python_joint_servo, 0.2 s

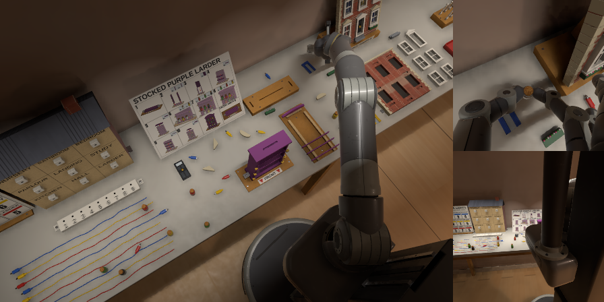R joints 42 70 -10 56 18 20 64, 664 -654 90, 42 -45 -79, -68 -73 6, 12, tips 0 -19 176, 30 105 171, 0 16 178, -30 108 169. Torso joints 842. Base. Camera 210 343 1300, 28 -26 -92, -67 -74 0
arm.servo_j([0.740, 1.225, -0.179, 0.974, 0.312, 0.347, 1.124])
arm.gripper.move(0.012)
arm.move_thumb(0.000, -0.019, 0.176)
arm.move_index(0.030, 0.105, 0.171)
arm.move_middle(0.000, 0.016, 0.178)
arm.move_ring(-0.030, 0.108, 0.169)
torso.move(0.842)
base.move(0.000, 0.000, 0.000)

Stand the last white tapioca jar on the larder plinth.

arm.servo_j([0.739, 1.225, -0.179, 0.973, 0.312, 0.347, 1.125])
arm.gripper.move(0.000)
arm.move_thumb(0.000, -0.015, 0.175)
arm.move_middle(0.000, 0.010, 0.176)
arm.move_ring(-0.030, 0.106, 0.171)
